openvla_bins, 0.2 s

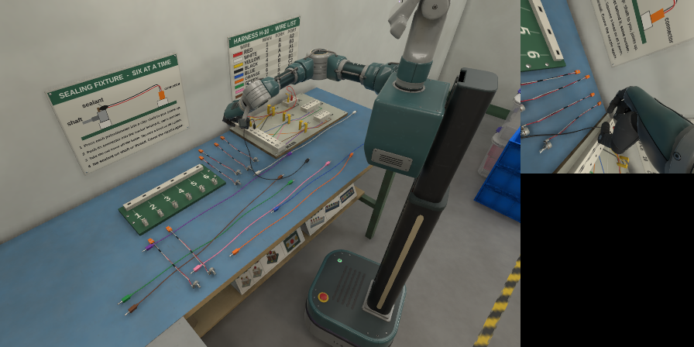R -83 -179 1236, 15 45 88, -93 -23 28, 9, tips 17 30 107, 18 64 108, 7 44 74, -10 40 66, -21 39 60. Base. Camera 1608, -1 -76 -65

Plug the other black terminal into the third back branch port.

128 128 128 128 128 128 25 128 128 128 128 128 128 128 128 128 128 128 128 128 128 128 127 128 128
